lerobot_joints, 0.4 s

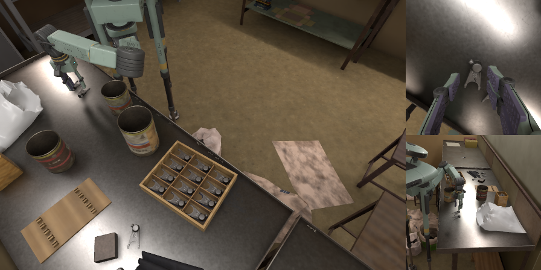R joints -18 110 68 137 61 90 -118, 387 -243 72, 1 1 -100, -9 -100 -1, 46. Torso joints 609. Base. Camera 1266 256 840, -57 6 -82, 11 99 -1
{"j1.pos": -18.4, "j2.pos": 109.9, "j3.pos": 67.5, "j4.pos": 137.5, "j5.pos": 60.8, "j6.pos": 90.3, "j7.pos": -117.9, "grip.pos": 38, "t1.pos": 609.4, "forward.pos": 0.0, "left.pos": 0.0, "turn_left.pos": 0.0}

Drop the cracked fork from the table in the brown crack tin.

{"j1.pos": -17.3, "j2.pos": 109.6, "j3.pos": 68.9, "j4.pos": 137.5, "j5.pos": 61.9, "j6.pos": 88.8, "j7.pos": -118.3, "grip.pos": 38, "t1.pos": 609.4, "forward.pos": 0.0, "left.pos": 0.1, "turn_left.pos": 0.0}
